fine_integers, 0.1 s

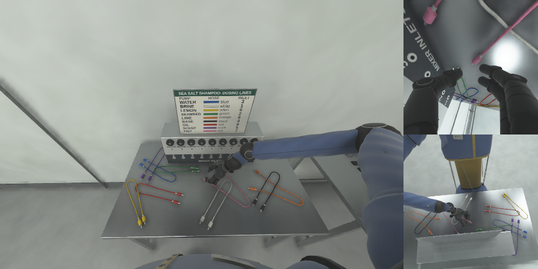R 612 -63 939, 24 45 -86, -97 13 -20, 35, tips 0 -29 177, 15 28 178, -15 28 178. Base. Camera 140 -8 1749, 73 -1 -68, -1 -100 0
61209,-6316,93859,-17778,19254,2402,3474,0,-2932,17650,1517,2790,17831,-1517,2795,17793,0,0,0

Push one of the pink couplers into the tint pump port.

61421,-6603,94040,-16945,19894,2660,2416,0,-2132,17450,1517,2090,17631,-1517,2195,17693,-1,-1,0
